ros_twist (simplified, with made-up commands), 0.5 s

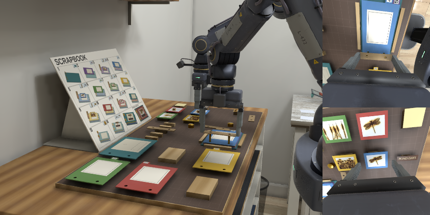R 535 -284 64, 0 0 -100, 1 -100 0, 92. L 391 53 62, 0 0 -100, -100 -1 0, 95. Base. Camera 190 1128 374, 33 -92 -22, -94 -34 1

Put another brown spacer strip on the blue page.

right_twist: {linear: {x: 0.000, y: 0.000, z: -0.015}, angular: {x: 0.00, y: 0.00, z: 0.00}}
right_gripper: {position: 0.092}
left_twist: {linear: {x: 0.000, y: 0.000, z: -0.020}, angular: {x: 0.00, y: 0.00, z: 0.00}}
left_gripper: {position: 0.085}
cmd_vel: {linear: {x: 0.000, y: 0.000}, angular: {z: 0.000}}
